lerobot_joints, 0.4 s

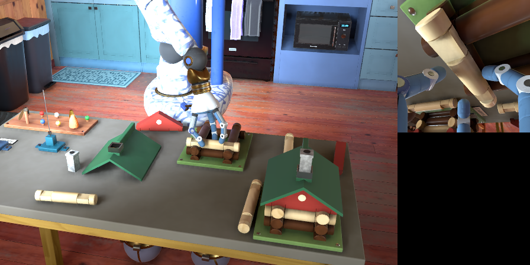R joints 23 35 59 120 -51 28 -53, 476 230 77, 25 27 -93, -53 84 10, 53, tips 0 -34 147, 31 17 146, -30 17 147. Torso joints 477. Base. Camera 1694 444 710, -88 -19 -44, -21 98 0
{"j1.pos": 23.3, "j2.pos": 34.6, "j3.pos": 59.1, "j4.pos": 119.8, "j5.pos": -51.0, "j6.pos": 27.6, "j7.pos": -52.7, "grip.pos": 37, "thumb_x.pos": 0.0, "thumb_y.pos": -34.1, "thumb_z.pos": 146.7, "index_x.pos": 30.5, "index_y.pos": 17.3, "index_z.pos": 146.4, "middle_x.pos": -29.7, "middle_y.pos": 17.4, "middle_z.pos": 146.5, "t1.pos": 477.1, "forward.pos": 0.0, "left.pos": 0.0, "turn_left.pos": 0.0}

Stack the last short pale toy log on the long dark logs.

{"j1.pos": 34.3, "j2.pos": 35.1, "j3.pos": 69.6, "j4.pos": 110.9, "j5.pos": -43.8, "j6.pos": 42.5, "j7.pos": -66.1, "grip.pos": 47, "thumb_x.pos": 0.0, "thumb_y.pos": -41.6, "thumb_z.pos": 146.6, "index_x.pos": 36.5, "index_y.pos": 21.2, "index_z.pos": 146.4, "middle_x.pos": -36.7, "middle_y.pos": 21.5, "middle_z.pos": 146.6, "t1.pos": 477.2, "forward.pos": -0.1, "left.pos": 0.1, "turn_left.pos": 0.0}
